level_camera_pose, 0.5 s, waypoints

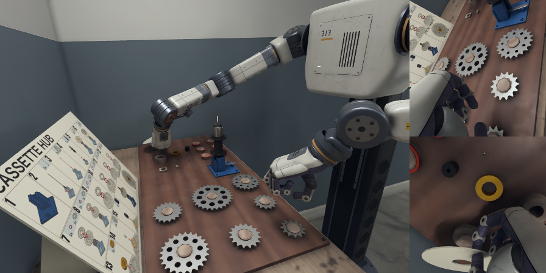R -211 316 871, -46 26 85, 12 97 -23, 0, tips 17 37 106, 22 49 107, 6 44 66, -10 40 59, -21 39 54. L 174 308 410, 0 100 0, 86 0 -51, 10, tips 17 -29 106, 18 -65 107, 6 -43 74, -10 -40 66, -22 -39 59. Base. Camera 1210, -2 34 94, 100 5 0
R447579468454526585512597477000t500500500i500500500m500500500r500500500l500500500 L544577353500600500586500449010t500500500i500500500m500500500r500500500l500500500 B500500500

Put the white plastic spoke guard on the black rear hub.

R464558461441512580506599490000t502507496i498493496m500501497r500501497l500501497 Lt500500499
